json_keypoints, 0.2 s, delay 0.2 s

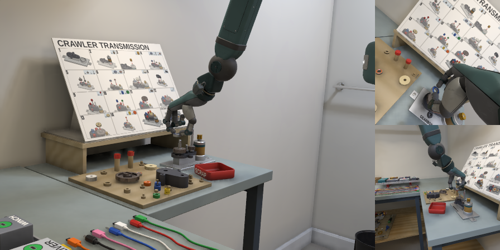R 631 -84 94, 5 7 -100, 96 -27 3, 8, tips 18 30 107, 18 62 108, 6 45 63. Base. Camera 125 1036 336, 39 -91 -17, -92 -40 5
{"arm": {"points": [624.7, -91.8, 213.4, 617.3, -79.9, 93.4, 644.2, -87.6, 94.3], "thumb": [18.0, 30.2, 106.9], "index": [17.9, 61.7, 108.3], "middle": [6.3, 44.6, 63.0]}, "base": [0.0, 0.0, 0.000]}

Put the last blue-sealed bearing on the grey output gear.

{"arm": {"points": [625.8, -114.5, 205.9, 622.7, -103.6, 86.0, 641.7, -109.8, 86.6], "thumb": [18.0, 35.6, 104.2], "index": [19.0, 55.4, 105.4], "middle": [6.3, 44.7, 63.0]}, "base": [0.2, 0.0, 0.000]}
